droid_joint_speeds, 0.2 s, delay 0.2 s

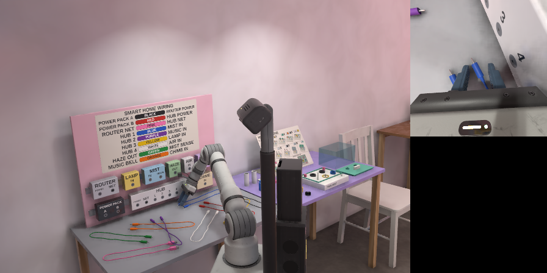R joints 59 53 71 38 64 -113, 507 -503 776, 46 32 -83, 56 -83 -1, 36. Torso joints 361. Base. Camera -231 1455 1691, 27 -93 -25, -96 -26 -6

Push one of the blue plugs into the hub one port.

[0.00, 0.00, 0.00, 0.00, 0.00, 0.00, 1.00, 0.000, 0.000, 0.000, 0.00]
